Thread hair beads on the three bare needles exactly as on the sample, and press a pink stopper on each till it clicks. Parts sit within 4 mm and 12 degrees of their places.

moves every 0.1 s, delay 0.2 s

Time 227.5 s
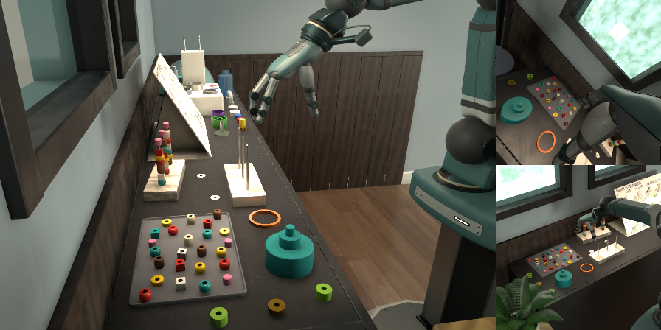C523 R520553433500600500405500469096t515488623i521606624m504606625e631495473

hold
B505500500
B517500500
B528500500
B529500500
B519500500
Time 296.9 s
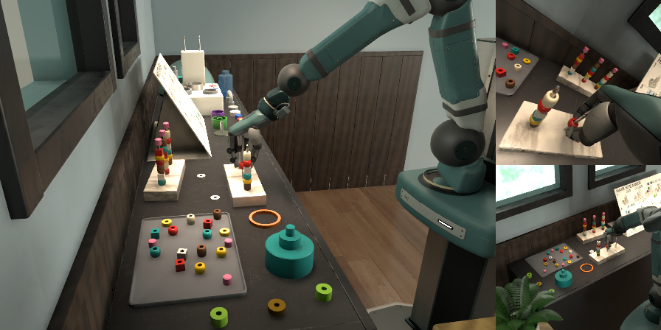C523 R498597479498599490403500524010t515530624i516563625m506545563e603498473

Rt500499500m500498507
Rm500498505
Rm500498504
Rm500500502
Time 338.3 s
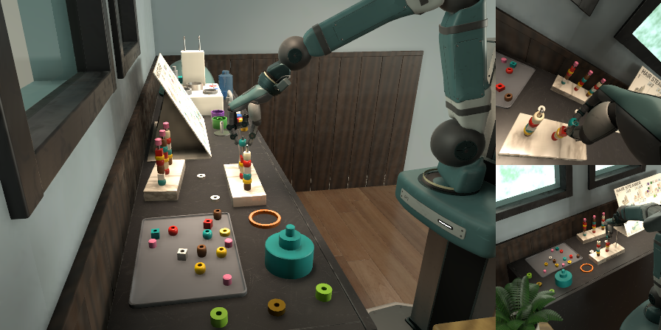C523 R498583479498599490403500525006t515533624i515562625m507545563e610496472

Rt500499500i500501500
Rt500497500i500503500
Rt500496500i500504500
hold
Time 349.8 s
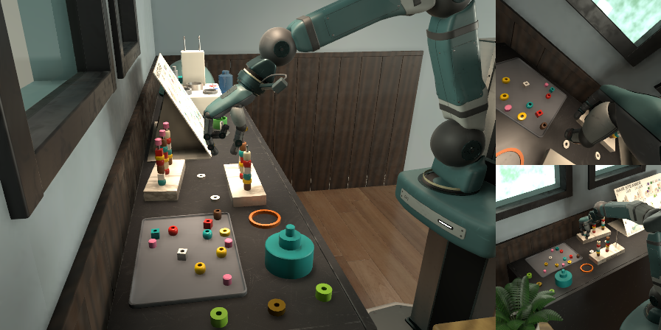C523 R488577446501600494400500493013t516527624i516567625m506543574e601498467

R490535464487510501500
R491535467488508501500
R492533472490507502500
R495529482493504501500
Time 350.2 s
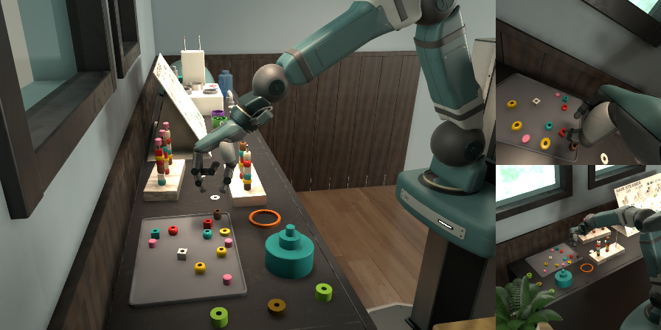C523 R483592429498597474400501509013t516527624i516567625m506543574e591502463

R498523491497502501500
R500512497
R500504499
R500500500500500500500
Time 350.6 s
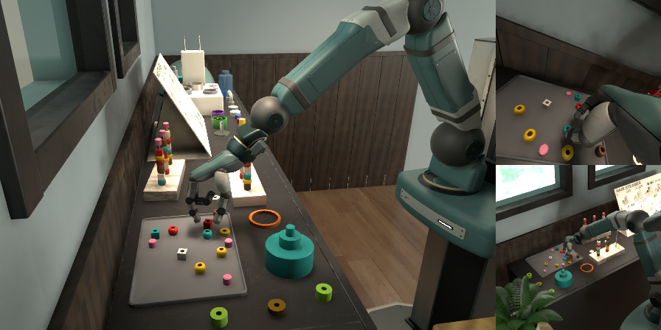C523 R481603422495594466401500515013t516527624i516567625m506543574e584506459

R500500500
hold
R500505499
R499510498
R499511498
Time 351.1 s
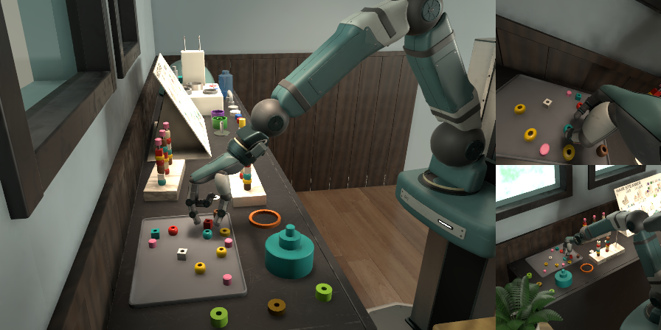C523 R481604422495594466401500515013t516527624i516567625m506543574e583506459

R499509499
R500508500
R500507500
R500504500
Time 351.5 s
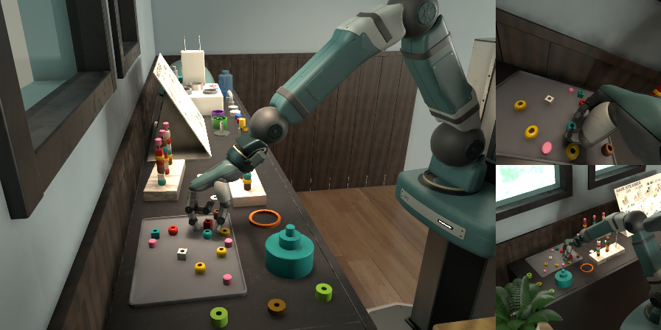C523 R481608421495594466401500515013t516527624i516567625m506543574e581508458

hold
hold
Rt500505500i500495500
hold
Ri500495500
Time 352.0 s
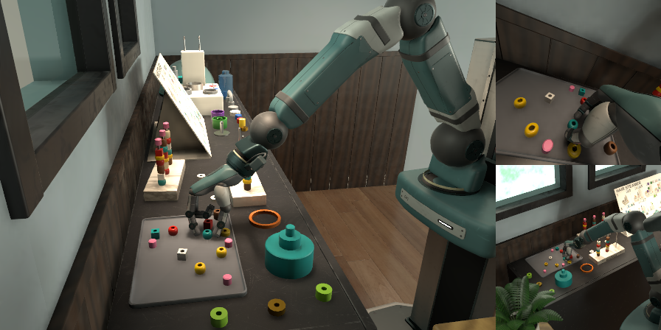C523 R481610421495594466401500515013t516527624i516567625m506543574e580509458

Rt499504500i500495500
Rt500502499i500497499
Rt500506498i500494498m500500498
Rt501510497i501491497m500500497
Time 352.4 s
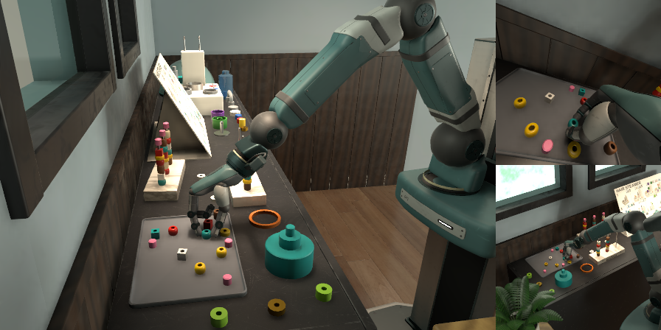C523 R481610421495594466401500515007t515531625i516562626m506543574e580509458

Rm500500497
R500495501t501511497i502490497m500500497
R500484501m500500497
R502475509500502500500t501510497m500500497
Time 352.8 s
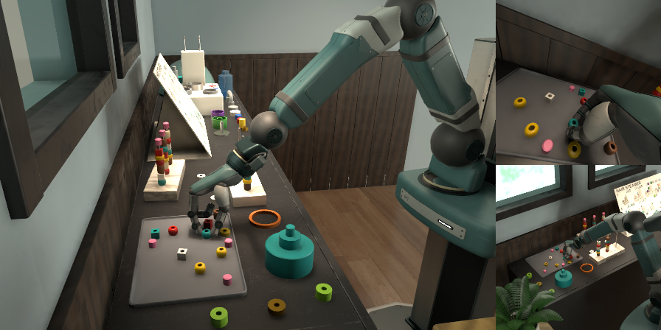C523 R481610421495594466401500515006t515532624i515561625m506544572e580509458

R505472522500504500500m500500497
R507471534500506500500
R509472541500507500500m500500497
R510473544500508500500
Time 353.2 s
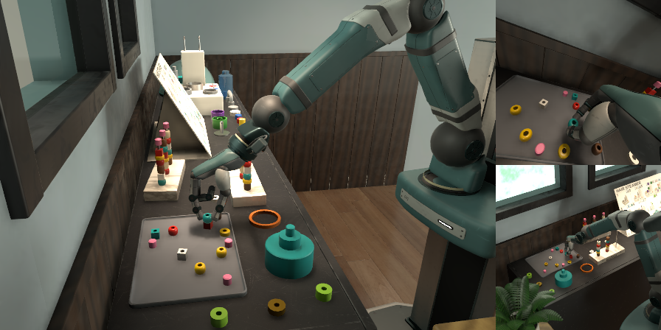C523 R482600426494594466402500518005t515532624i516561625m506544568e586505461

R509472546500509499500m500500497
R509472547500509499500
R509473547500509500500
R510474548500509500500m500501499
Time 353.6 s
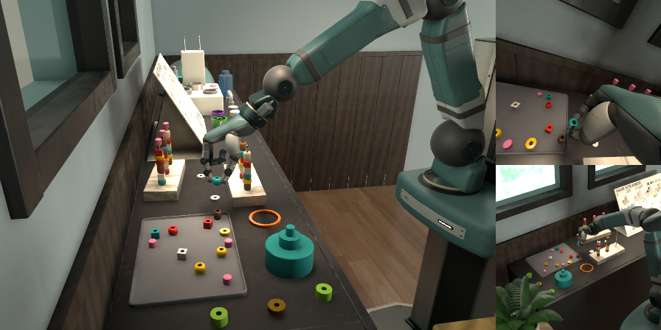C523 R486588444490594467404500530005t515533624i516561625m506544565e597499467

R510475548501510499500
R509477550501510499500
R510481551500511500500
R511487552500511500500
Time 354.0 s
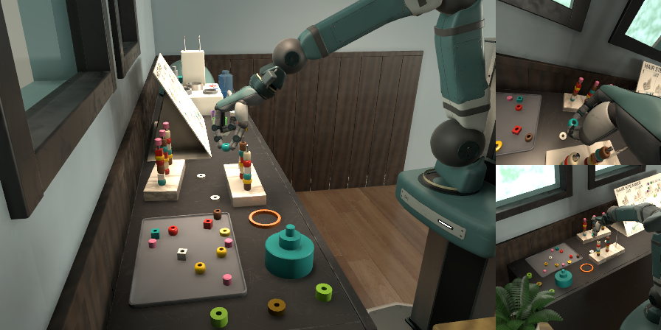C523 R490576464485594469410500543006t515533624i516561625m506545563e607497471

R511493552501511500500
R508500545501509500500
R506506531501506500500
R503508519500504500500
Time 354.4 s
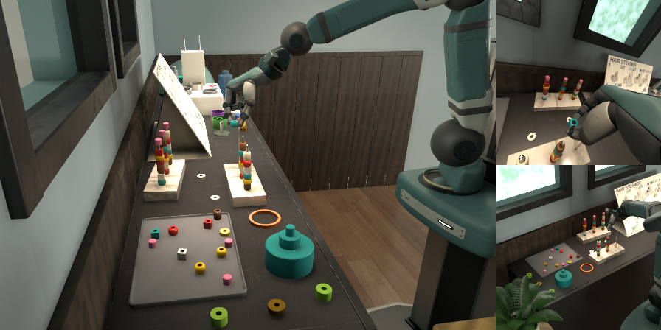C523 R494570486480594471418500557006t515533624i516561625m506545563e613496473

hold
hold
R501500501
hold
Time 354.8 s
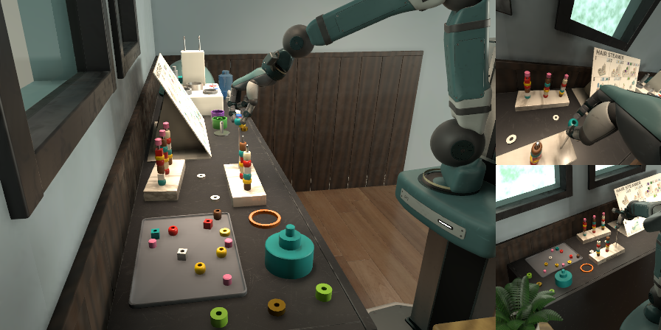C523 R496572494478594473422500562006t515533624i516561625m506545563e613496473

R501502501
R501504502
R501506503
R501508502500500500500
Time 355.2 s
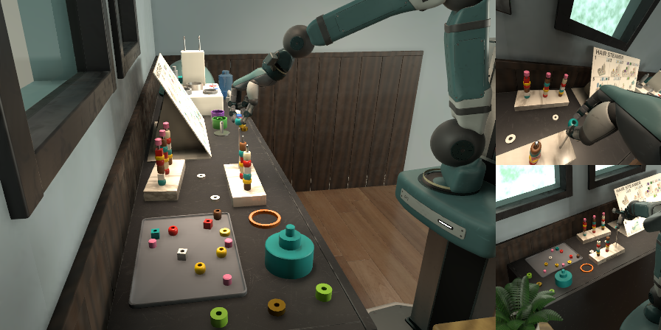C523 R496573495478594473422500562006t515533624i516561625m506545563e613496474

R500511501
R500514500
R500519500
R500524500
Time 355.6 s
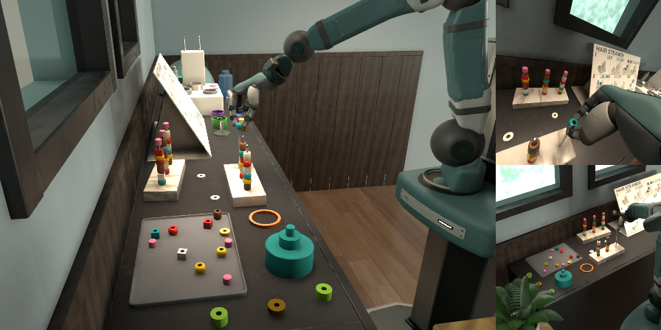C523 R496576495478594473422500563006t515532624i516561625m506545563e612496474

R500527500
R500528500
R500526500
R500524500
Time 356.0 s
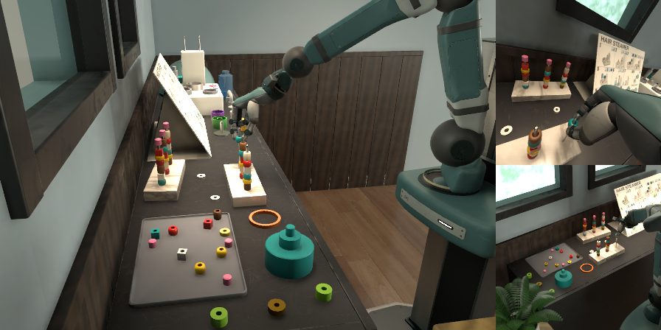C523 R496586495478594473422500563006t515532624i516561625m506545563e608497475

R500517501t501505499i500495499
Rt500499500i500499500
R500501500t500498500i500502500
Rt500496500i500504500
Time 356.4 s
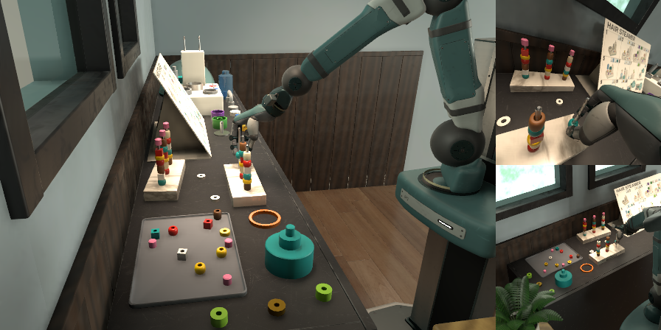C523 R496596495479594473422500563006t516532624i516561626m506545563e602498476

hold
Rt500498500i500503500m500500501
Rm500500502
Rm500498507
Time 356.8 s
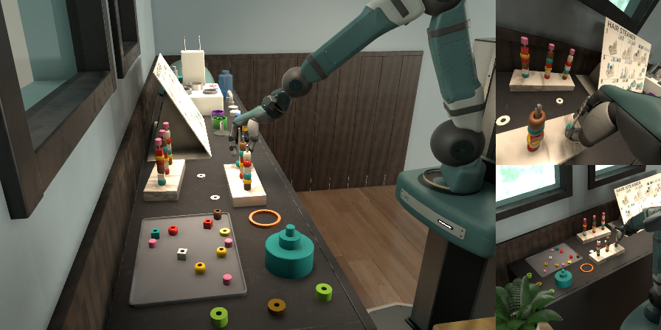C523 R496597495478594473422500563012t515528624i516565626m506545563e602498476

Rm500498508
Ri499500500m500498505
Rm500500502
Rt500499500m500500502
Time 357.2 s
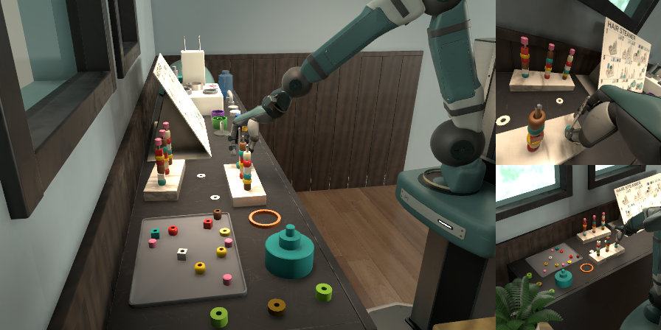C523 R496597495478594473422500563012t515528624i516566626m507543569e602498476

hold
R500493500
R500481500m500501501
R500468500m500501501
R501460500
